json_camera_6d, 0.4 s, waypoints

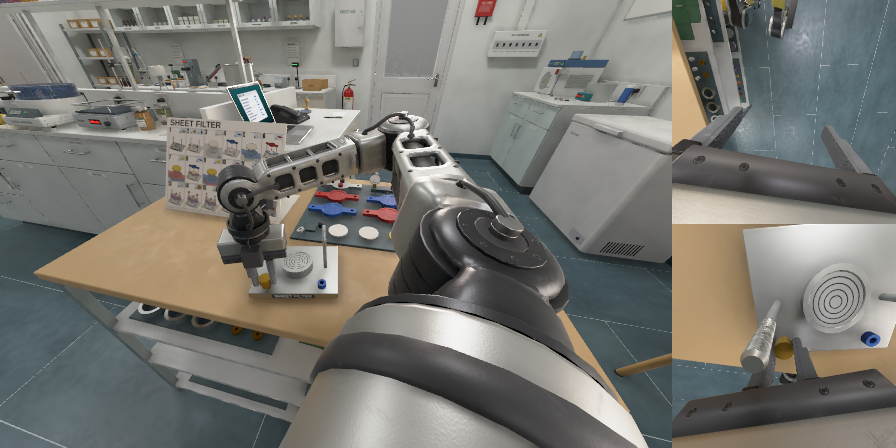R -150 114 471, 0 81 59, 99 -10 13, 25. L -429 102 -66, 0 81 59, -47 52 -71, 110. Base. Head -62 36. Camera 1215, 0 -81 -59
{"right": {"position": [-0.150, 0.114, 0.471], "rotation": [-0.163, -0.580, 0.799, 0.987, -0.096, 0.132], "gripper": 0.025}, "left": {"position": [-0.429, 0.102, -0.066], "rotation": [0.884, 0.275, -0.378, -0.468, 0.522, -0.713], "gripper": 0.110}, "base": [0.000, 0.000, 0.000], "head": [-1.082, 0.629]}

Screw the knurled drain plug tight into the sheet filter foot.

{"right": {"position": [-0.150, 0.114, 0.470], "rotation": [0.619, -0.461, 0.636, 0.785, 0.365, -0.500], "gripper": 0.000}, "left": {"position": [-0.429, 0.102, -0.066], "rotation": [0.884, 0.275, -0.379, -0.468, 0.522, -0.713], "gripper": 0.110}, "base": [0.000, 0.000, 0.000], "head": [-1.082, 0.629]}
